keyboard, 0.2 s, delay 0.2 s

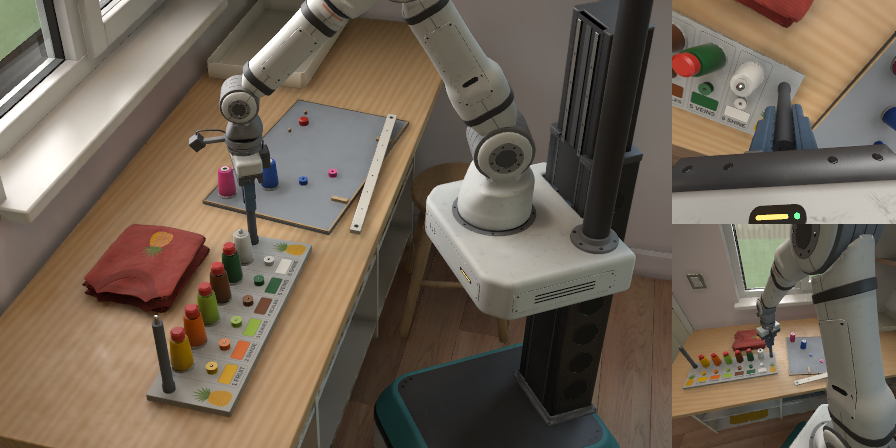R -192 1058 1500, 0 100 0, -25 0 97, 17. Base. Camera 1176, -1 60 80, 100 2 0

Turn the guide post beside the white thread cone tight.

> e22 x3
